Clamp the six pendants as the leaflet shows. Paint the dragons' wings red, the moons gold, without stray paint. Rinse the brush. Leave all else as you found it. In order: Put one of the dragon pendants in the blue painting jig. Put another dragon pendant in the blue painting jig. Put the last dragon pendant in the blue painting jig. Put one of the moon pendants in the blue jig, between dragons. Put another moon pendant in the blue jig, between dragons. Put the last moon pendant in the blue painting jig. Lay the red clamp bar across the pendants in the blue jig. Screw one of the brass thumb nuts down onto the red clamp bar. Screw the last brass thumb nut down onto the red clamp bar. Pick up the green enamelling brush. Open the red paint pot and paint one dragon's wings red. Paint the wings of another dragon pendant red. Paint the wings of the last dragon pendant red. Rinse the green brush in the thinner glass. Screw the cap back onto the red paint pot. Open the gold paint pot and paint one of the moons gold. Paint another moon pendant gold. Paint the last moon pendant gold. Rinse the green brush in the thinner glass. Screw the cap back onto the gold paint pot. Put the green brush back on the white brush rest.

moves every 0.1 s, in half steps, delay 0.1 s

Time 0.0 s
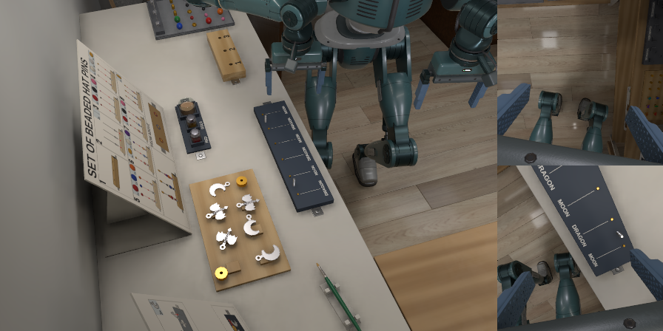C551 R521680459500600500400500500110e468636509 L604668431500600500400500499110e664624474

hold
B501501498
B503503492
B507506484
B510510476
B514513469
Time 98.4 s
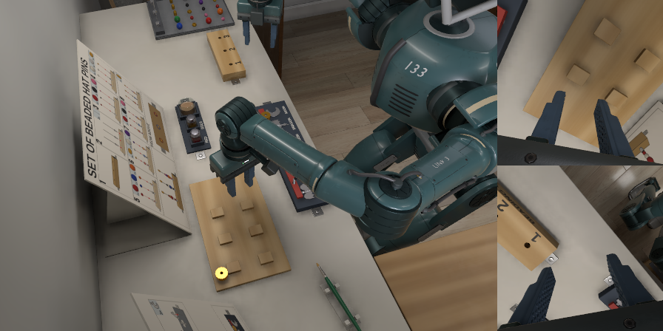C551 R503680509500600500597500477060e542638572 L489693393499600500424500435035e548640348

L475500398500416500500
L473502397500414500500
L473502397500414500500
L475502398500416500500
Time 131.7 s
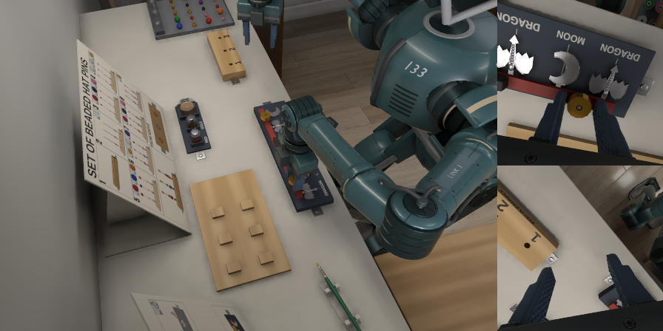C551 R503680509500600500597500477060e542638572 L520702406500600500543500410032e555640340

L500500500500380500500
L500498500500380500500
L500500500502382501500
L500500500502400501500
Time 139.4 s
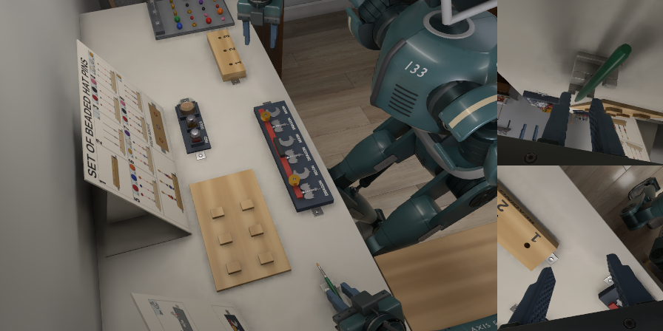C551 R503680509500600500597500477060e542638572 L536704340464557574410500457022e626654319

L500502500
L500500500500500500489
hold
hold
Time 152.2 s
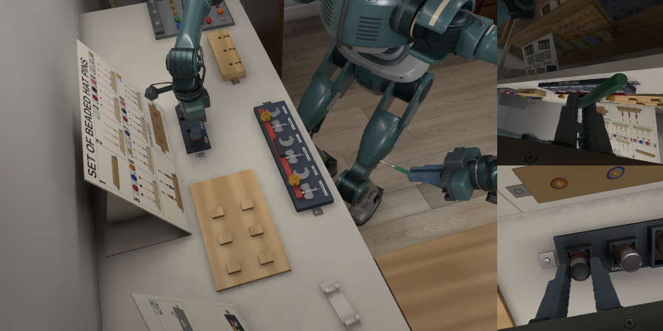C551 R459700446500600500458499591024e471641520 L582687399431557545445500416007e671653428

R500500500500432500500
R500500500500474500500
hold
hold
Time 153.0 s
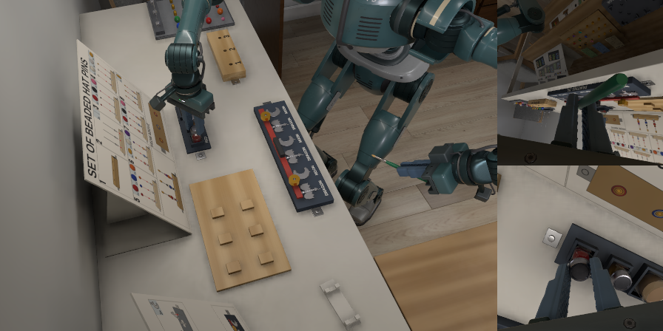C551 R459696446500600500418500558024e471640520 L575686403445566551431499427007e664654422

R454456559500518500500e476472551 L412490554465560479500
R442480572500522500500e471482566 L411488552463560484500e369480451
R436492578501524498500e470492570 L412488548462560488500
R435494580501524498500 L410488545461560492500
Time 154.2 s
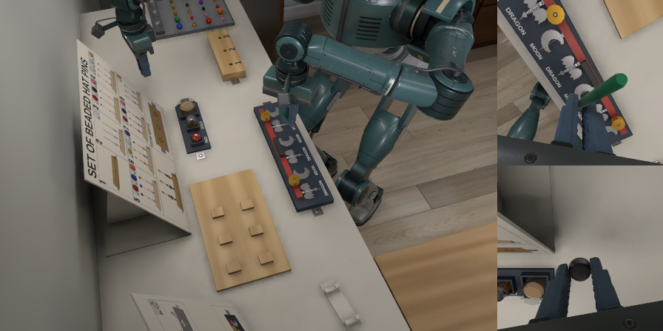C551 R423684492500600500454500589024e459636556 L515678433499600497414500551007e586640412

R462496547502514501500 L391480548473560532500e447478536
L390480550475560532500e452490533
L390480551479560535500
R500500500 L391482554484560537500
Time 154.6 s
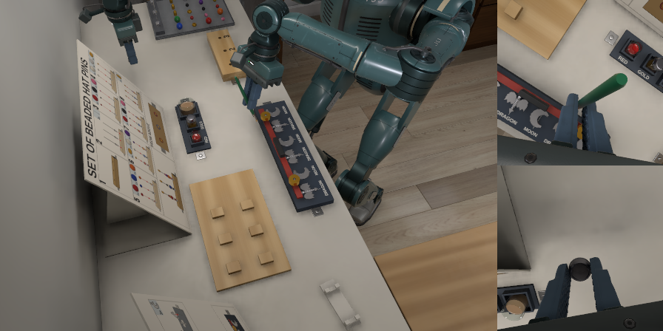C551 R415683502500600500464500593024e459636561 L492674443474595482444500583007e573636421

R500500500 L405496550489554534500
L423510539493542529500
L456512522497524518500
L485504508500510508500
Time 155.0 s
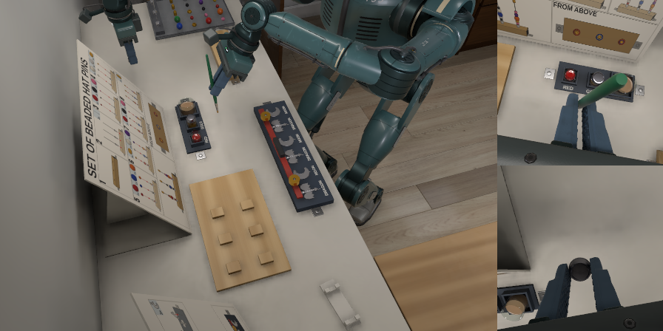C551 R415683502500600500464500593024e459635561 L472673453447584488479501598007e566639425

L498500499
L501500498502500501500
L496502492
L466510466
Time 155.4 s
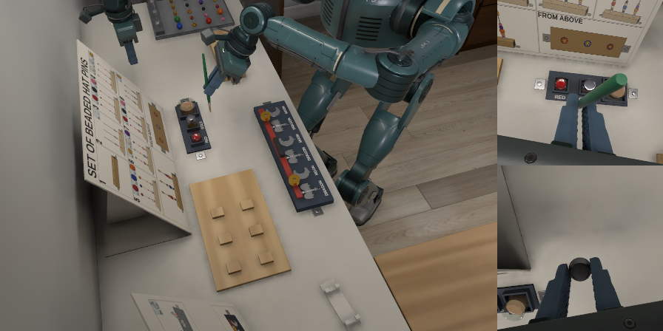C551 R415683502500600500464500593024e459636561 L470674454443582490483500599007e566640424

L439520441
L447536450
L471548472502498501500
L488554490
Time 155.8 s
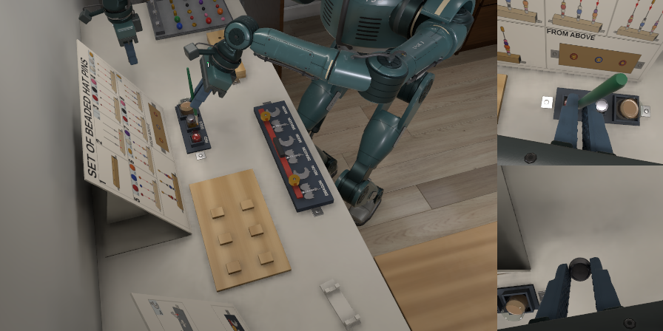C551 R415683502500600501464500593024e459636561 L461678445444582491483500599007e562644427

L497552497500500500500
L500532500
L502512501
hold
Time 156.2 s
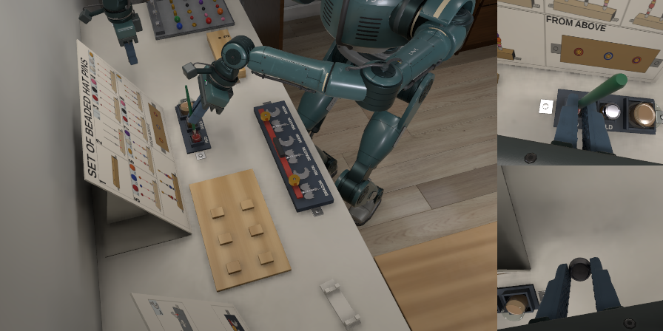C551 R415683502500600500464500593024e459636561 L459688444444582491483499599007e562649427

L500498500
L501490498
L500480500
L500476500
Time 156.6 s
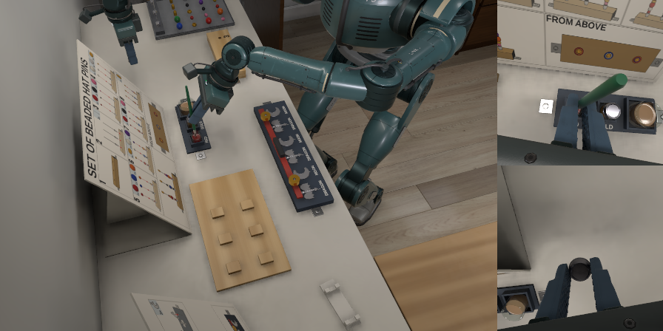C551 R415683502500600500464500593024e459636561 L460687444444582491483499599007e562648427

L500480500
L500488500
L500494500
hold
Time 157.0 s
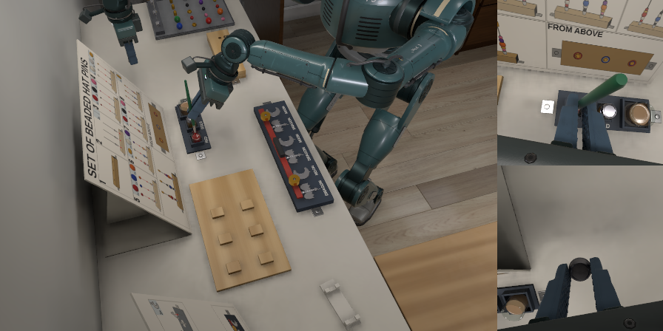C551 R415683502500600500464500593024e459636561 L460683444444582491483499599007e562646427

hold
hold
hold
L499476502
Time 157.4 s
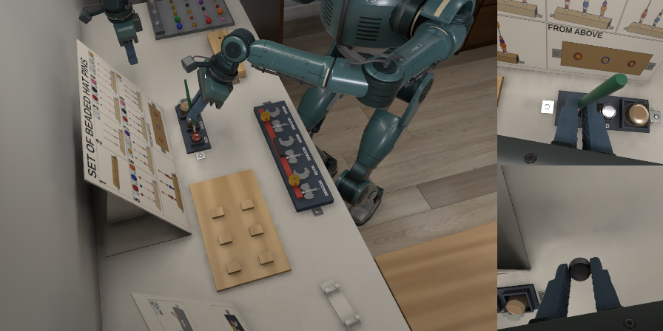C551 R415683502500600500464500593024e459636561 L460683444444582491483499599007e562646427

L507456504500506500500
L542460513500530500500
L582482519500556500500
L604494522500570500500
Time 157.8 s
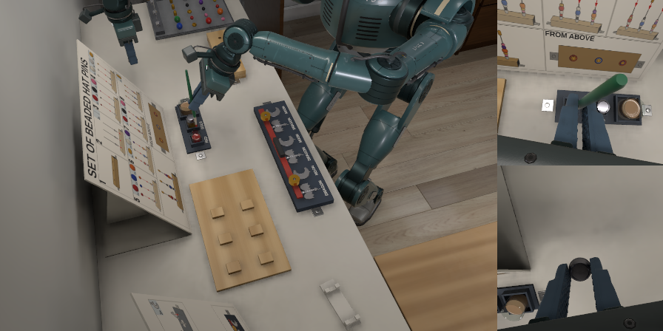C551 R415683502500600500464500593024e459636561 L463677446443582496492500600007e564644425

L584500520500556500500e574510452
L543502511500530500500e534498479
Le510496495
hold
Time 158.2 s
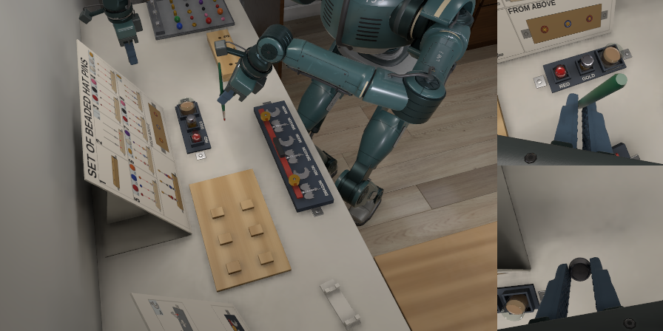C551 R415683502500600500464500593024e459636561 L479676449445582516529500596007e578646415

hold
L531500461500468500500
L564500423500436500500
L582500404502422501500
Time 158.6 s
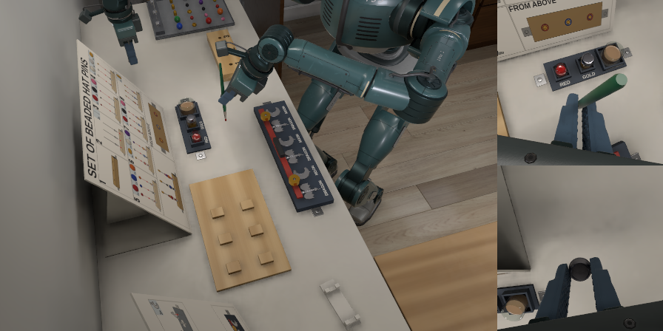C551 R414684502500600500464500593024e459636561 L481676447444582512521500598007e581645414

L582500406503422499500
L581502408501422498500
L584502407501422498500
L584500407501422498500
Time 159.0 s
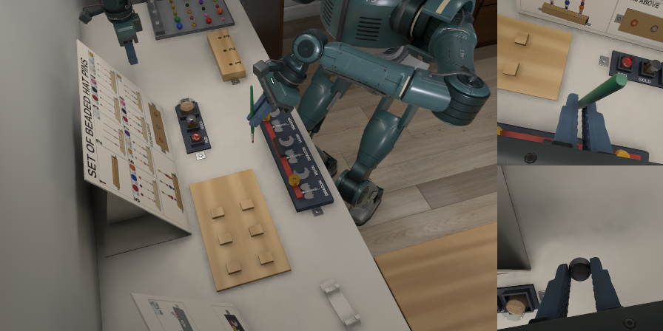C551 R415683502500600500464500593024e459636561 L499676427446582481465499594007e597641408

L585500407501420498500
L587500410499420497500
L587504416499424497500
L574522445501438498500
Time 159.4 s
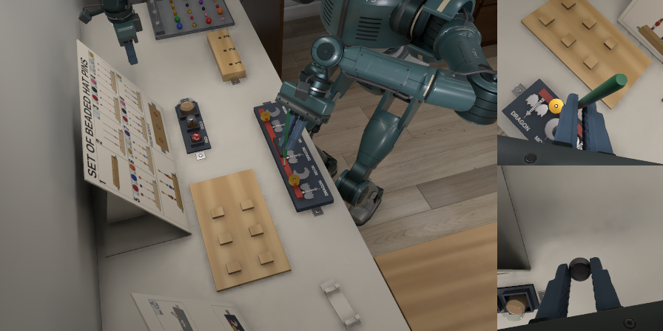C551 R415683502500600500464500593024e459636561 L517676408466582455420499559007e606640407

L555536477500456500500
L530530497498478499500
hold
hold
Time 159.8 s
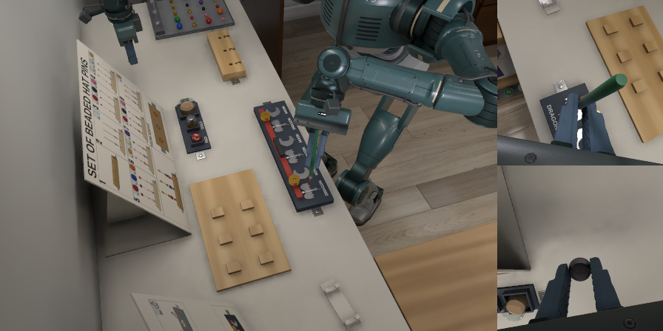C551 R415683502500600500464500593024e459636561 L529681401483582445404499530007e609641406

hold
L497518489
L494532477
L497532482
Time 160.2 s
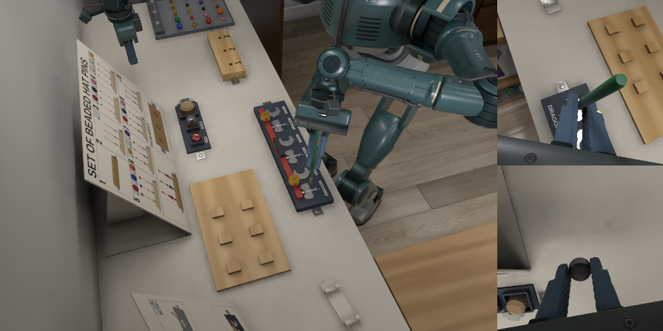C551 R415683502500600500464500593024e459636561 L529683400483582445404500529007e609642406

L498518493
hold
hold
hold
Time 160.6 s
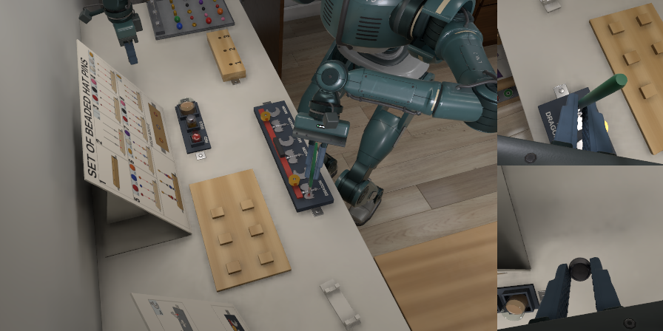C551 R415683502500600500464500593024e459636561 L529687397483582445404500529007e610644406

L496502492
L495502484
L492502487
L491502495
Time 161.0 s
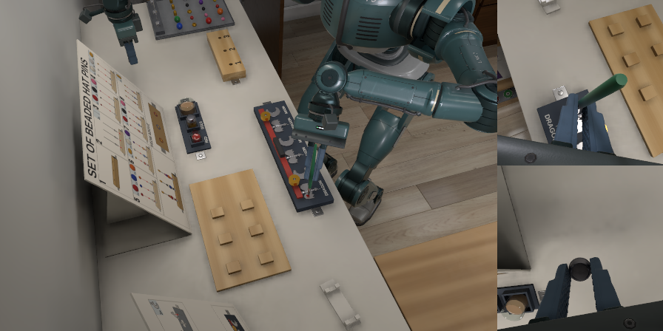C551 R415683502500600500464500593024e459636561 L528687396483582446404500530007e609644406

L490502505500500500500
L491502510
L493502510
L500502508
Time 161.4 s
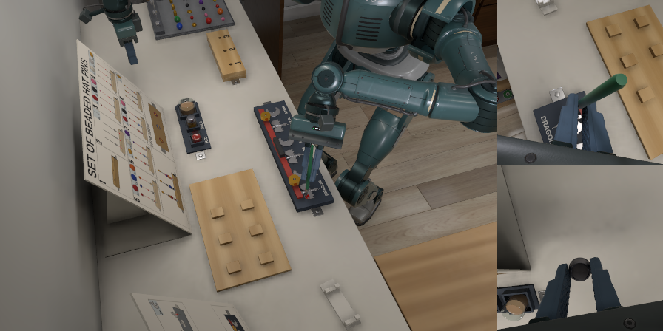C551 R415683502500600500464500593024e459636561 L526687396484582445404501529007e607644406

L509502505
L518502503
L524502503
L524502503
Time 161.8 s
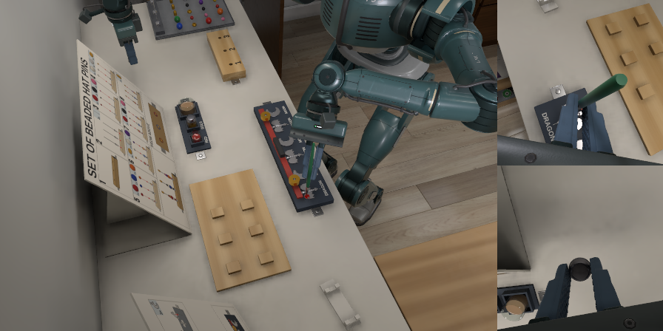C551 R415683502500600500464500593024e459636561 L528687397483582445404500530007e609644406

L518502502
hold
L497502501
L491502503e489494501
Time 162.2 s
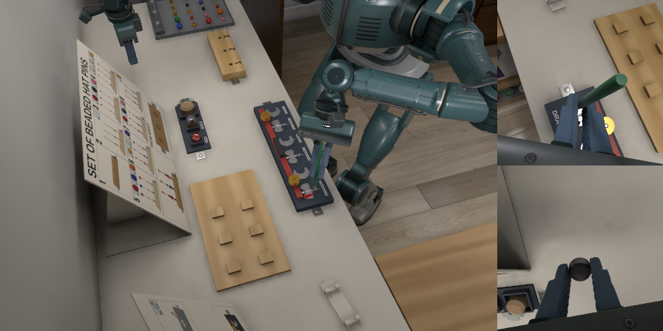C551 R415683502500600500464500593024e459636561 L531687398483582445404499529007e612644406

L488502498e491490501
L490502493e496496501
L502502488
L512502489
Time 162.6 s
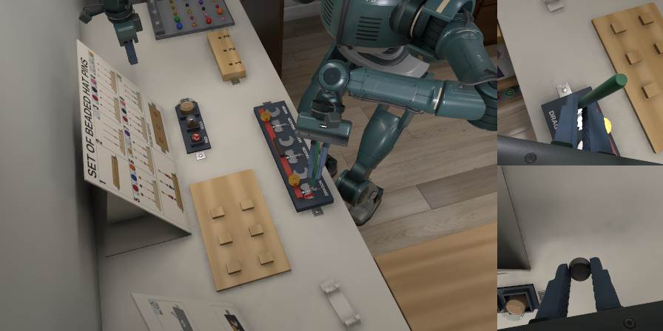C551 R415683502500600500464500593024e459636561 L530687397483582446404500529007e611643406

L513502493
hold
L497502501
L494502505
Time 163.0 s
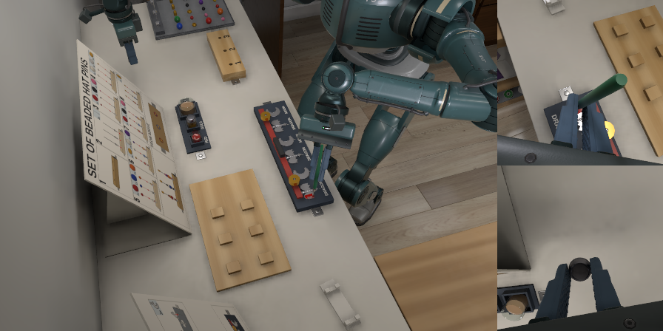C551 R415683502500600500464500593024e459636561 L531687396482582445405499530007e613644406

L499502502
L504502499
L505502497
hold
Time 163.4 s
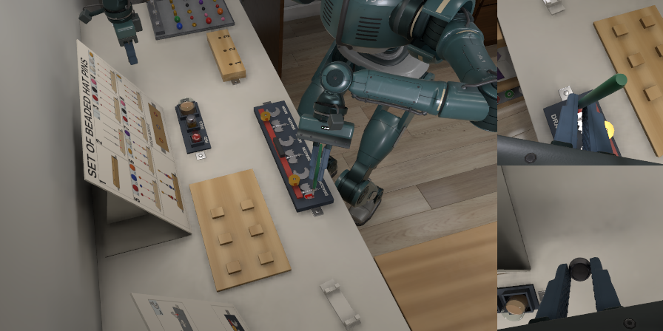C551 R415683502500600500464500593024e459636561 L531687396483582445404499530007e612644406

L497502501
L495502503
L497502501
L504502499
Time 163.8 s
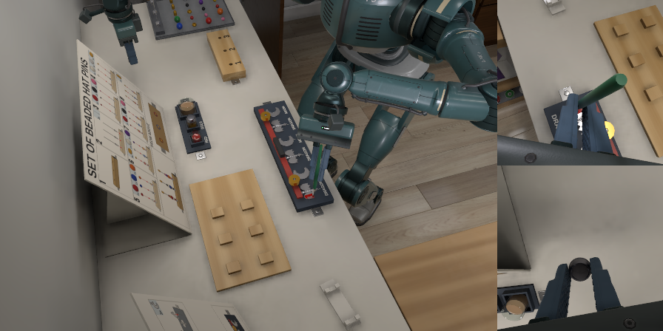C551 R415683502500600500464500593024e459636561 L531687396483582445404500529007e612643406

hold
L503502499
L492502498
L485502495
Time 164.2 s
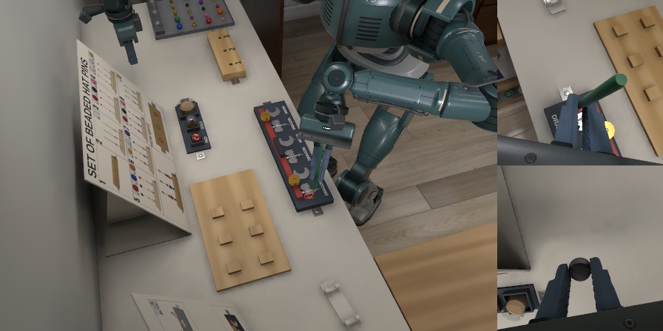C551 R415683502500600500464500593024e459636561 L531687396482582445404499530007e613644406

L478502497
L477502499
L483502501
hold
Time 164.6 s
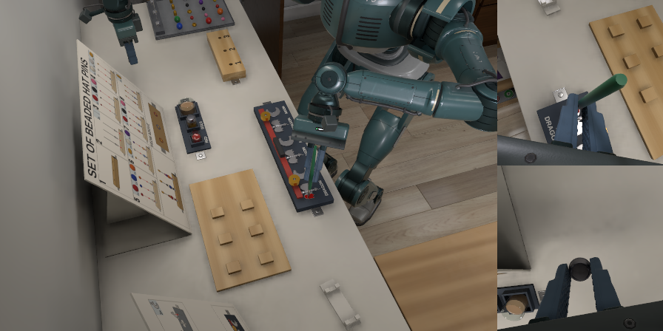C551 R415683502500600500464500593024e459636561 L528687396484582446404500529007e609643406

L502490501
L506478502
L506480500
hold
